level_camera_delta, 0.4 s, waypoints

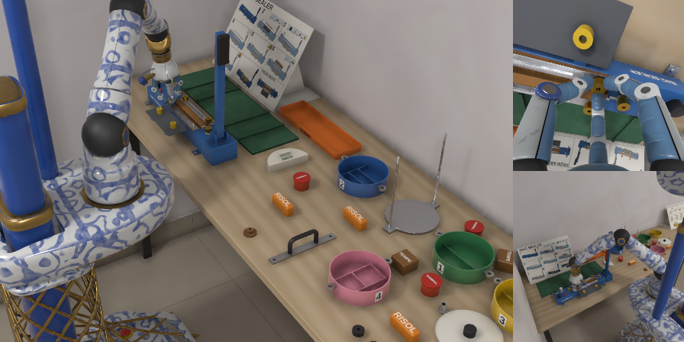R -279 1172 2054, 9 99 6, -30 -3 95, 14, tips 0 -15 146, 13 8 146, -13 7 146. Base. Camera 1245, 0 58 82, 100 0 0

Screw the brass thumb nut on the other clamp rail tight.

R499499500510606506486t500508496i491494495m509495495 B500500500
